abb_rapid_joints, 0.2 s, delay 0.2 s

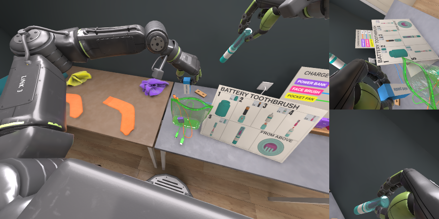R joints 92 41 -51 107 61 -75 27, 548 -116 495, 49 11 -86, 73 49 48, 16, tips 15 29 124, 24 59 125, 6 62 125, -10 43 56, -22 42 51. L joints 106 38 -95 104 97 -47 -26, 504 31 316, 40 -2 -92, -6 100 -5, 24, tips 14 -26 124, 23 -64 125, 6 -65 125, -10 -42 56, -22 -42 51. Torso joints 454. Base. Camera 97 21 616, 59 17 -79, 27 -96 0
T_ROB_R: MoveAbsJ [91.8,40.7,-50.7,107.0,61.5,-75.5,26.6], vmax, fine, tool0;
T_ROB_R: g_MoveTo 16.4;
T_ROB_R: Set_thumb [14.5,29.1,124.4];
T_ROB_R: Set_index [23.5,59.3,124.9];
T_ROB_R: Set_middle [5.9,61.7,125.3];
T_ROB_R: Set_ring [-9.8,42.8,55.8];
T_ROB_R: Set_little [-22.0,41.9,51.2];
T_ROB_L: MoveAbsJ [105.7,38.1,-94.5,104.3,97.4,-46.8,-25.6], vmax, fine, tool0;
T_ROB_L: g_MoveTo 23.6;
T_ROB_L: Set_thumb [14.4,-26.0,123.9];
T_ROB_L: Set_index [23.3,-64.2,125.2];
T_ROB_L: Set_middle [5.7,-64.8,124.7];
T_ROB_L: Set_ring [-10.3,-41.9,55.9];
T_ROB_L: Set_little [-21.8,-41.8,50.8];
Set_torso [454.5];
Set_base [0.0,0.0,0.0];

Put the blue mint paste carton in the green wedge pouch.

T_ROB_R: MoveAbsJ [91.8,40.7,-50.7,107.1,61.5,-75.5,26.7], vmax, fine, tool0;
T_ROB_R: g_MoveTo 1.8;
T_ROB_R: Set_thumb [17.8,50.1,117.7];
T_ROB_R: Set_index [21.7,49.3,121.2];
T_ROB_R: Set_middle [5.6,49.8,120.0];
T_ROB_R: Set_ring [-9.9,42.9,55.5];
T_ROB_R: Set_little [-21.4,41.1,51.8];
T_ROB_L: MoveAbsJ [109.3,23.0,-98.3,95.2,99.6,-57.2,-22.1], vmax, fine, tool0;
T_ROB_L: g_MoveTo 8.8;
T_ROB_L: Set_thumb [16.1,-42.6,119.4];
T_ROB_L: Set_index [22.0,-54.4,122.2];
T_ROB_L: Set_middle [5.9,-58.6,122.3];
T_ROB_L: Set_ring [-10.1,-41.8,56.0];
T_ROB_L: Set_little [-21.4,-41.8,50.7];
Set_base [0.1,-0.1,0.0];
